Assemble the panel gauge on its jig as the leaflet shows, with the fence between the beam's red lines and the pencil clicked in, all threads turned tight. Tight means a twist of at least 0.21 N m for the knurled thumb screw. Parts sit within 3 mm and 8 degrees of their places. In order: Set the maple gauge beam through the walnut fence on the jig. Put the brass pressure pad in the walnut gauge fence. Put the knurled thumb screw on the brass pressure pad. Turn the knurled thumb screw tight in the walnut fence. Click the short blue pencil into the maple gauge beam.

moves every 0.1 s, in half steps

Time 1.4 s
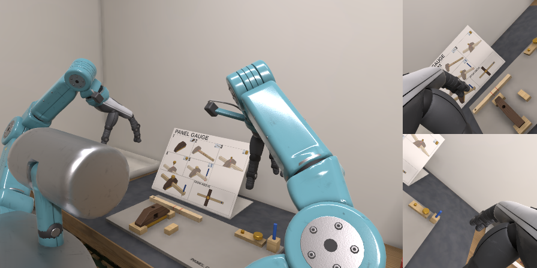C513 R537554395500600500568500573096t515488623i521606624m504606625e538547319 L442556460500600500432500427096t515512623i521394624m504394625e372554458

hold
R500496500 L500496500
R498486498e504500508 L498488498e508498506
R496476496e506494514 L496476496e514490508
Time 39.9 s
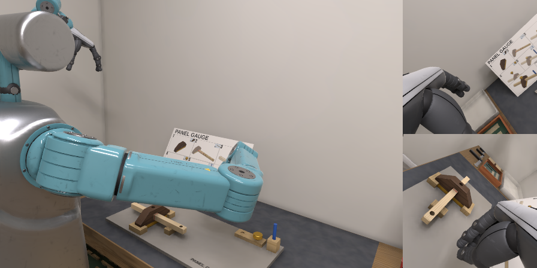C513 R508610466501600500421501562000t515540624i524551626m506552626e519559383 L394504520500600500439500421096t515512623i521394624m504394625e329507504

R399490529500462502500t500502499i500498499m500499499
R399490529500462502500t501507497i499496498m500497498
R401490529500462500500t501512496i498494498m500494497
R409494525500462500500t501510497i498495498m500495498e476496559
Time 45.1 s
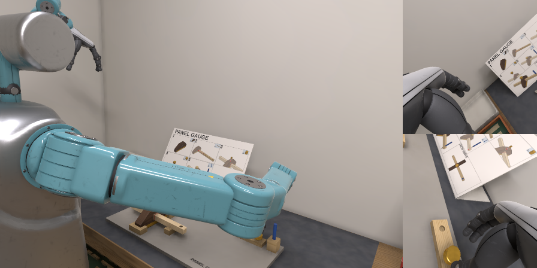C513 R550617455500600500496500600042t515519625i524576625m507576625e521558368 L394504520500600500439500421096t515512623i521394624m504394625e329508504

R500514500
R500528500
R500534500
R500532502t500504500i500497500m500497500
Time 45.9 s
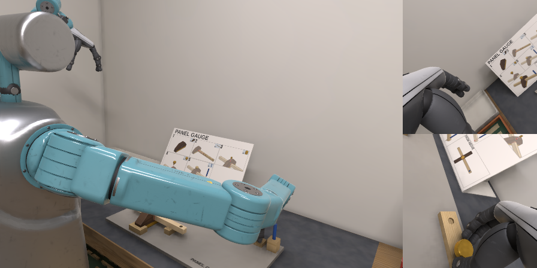C513 R550626455500600500496500600031t515525625i524570626m507570625e520562370 L394504520500600500439500421096t515512623i521394624m504394625e329508504

Rt500505500i500495500m500495500
Rt500505500i500494500m500495500
Rt500500499i500494500m500495500
Rt500504499i500498499m500498499
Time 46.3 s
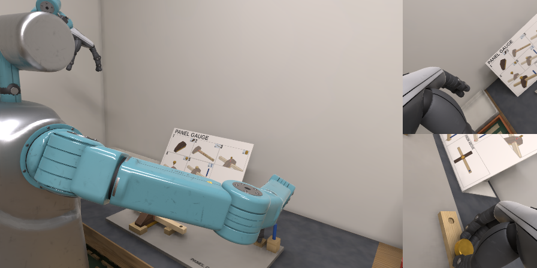C513 R550626455500600500496500600024t515526625i524565626m507565626e520562370 L394504520500600500439500421096t515512623i521394624m504394625e329508504

Rt501511497i499497498m499497498
Rt501518495i499495498m499495497
Rt501518495i499493498m499493497
hold
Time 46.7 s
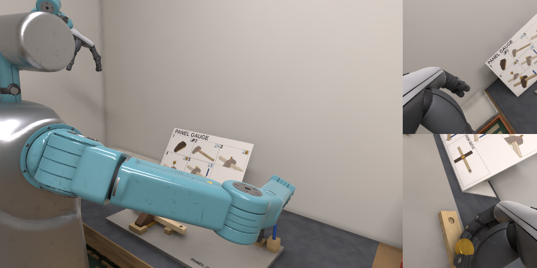C513 R550626455500600500496500600022t515529624i524565625m506565625e520562370 L394504520500600500439500421096t515512623i521394624m504394625e329508504

hold
hold
R500498502
hold
hold
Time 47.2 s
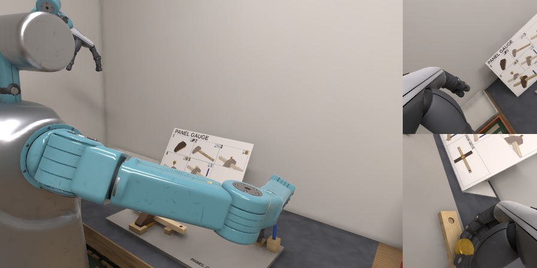C513 R550626455500600499496501600022t515528624i524565625m506565625e520562370 L394504520500600500439500421096t515512623i521394624m504394625e329508504

R500494502
R500488502
R500484502
R500484500
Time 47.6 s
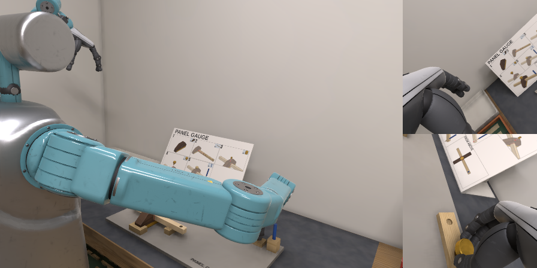C513 R550625455500600499496501600022t515528624i524565625m506565625e521561370 L394504520500600500439500421096t515512623i521394624m504394625e329508504

R500482500
R500482500
R500478500
R500478498
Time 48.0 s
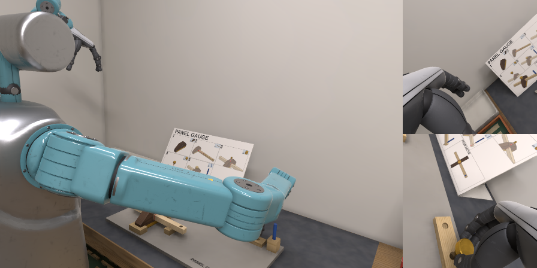C513 R550620455500600500496500600022t515529624i524565625m506565625e521560369 L394504520500600500439500421096t515512623i521394624m504394625e329508504

R500486498
hold
hold
hold
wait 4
